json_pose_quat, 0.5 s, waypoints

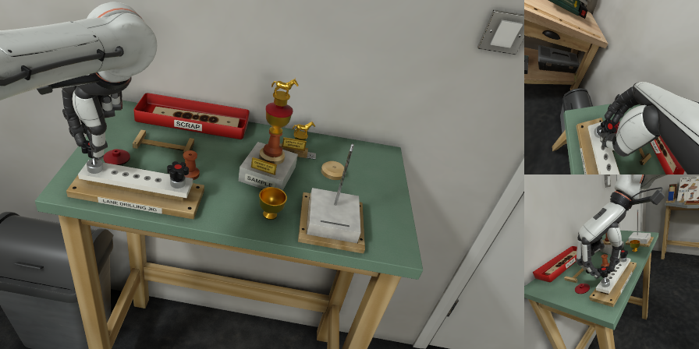R 684 83 973, 0 0 -100, 56 83 0, 31, tips 22 41 176, 34 93 178, 9 93 178, -14 60 80, -31 60 73. Camera 79 -402 1513, 76 18 -62, 31 -94 11
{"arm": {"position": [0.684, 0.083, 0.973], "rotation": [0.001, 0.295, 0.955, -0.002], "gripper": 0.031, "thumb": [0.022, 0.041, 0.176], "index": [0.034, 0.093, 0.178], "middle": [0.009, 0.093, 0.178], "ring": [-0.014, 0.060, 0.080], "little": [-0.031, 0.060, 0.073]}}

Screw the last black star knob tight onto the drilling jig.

{"arm": {"position": [0.684, 0.083, 0.960], "gripper": 0.016, "thumb": [0.023, 0.054, 0.173], "index": [0.033, 0.086, 0.176], "middle": [0.008, 0.086, 0.175], "ring": [-0.014, 0.061, 0.079]}}
